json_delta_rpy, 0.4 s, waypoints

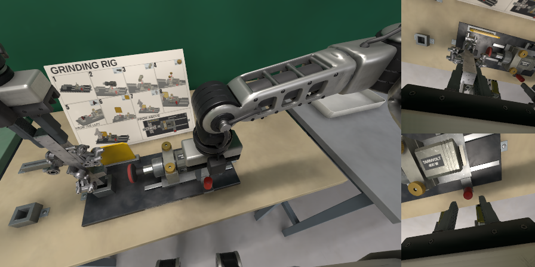R 297 -45 135, 0 0 -100, 17 -99 0, 44. L 332 258 262, 1 0 -100, 17 -98 0, 24. Base. Head -5 50. Camera 117 -7 501, 64 -6 -77, -9 -100 0

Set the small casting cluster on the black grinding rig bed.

{"right": {"position": {"x": -0.3, "y": -0.4, "z": -0.1}}, "left": {"position": {"x": 0.2, "y": 0.2, "z": -15.9}, "rotation": {"roll": -0.5, "pitch": 0.5, "yaw": 0.0}, "grip": 0.00}, "base": {"forward": -0.1, "left": 0.0, "turn_left": 0.0}, "head": {"pan": 0.2, "tilt": 0.0}}
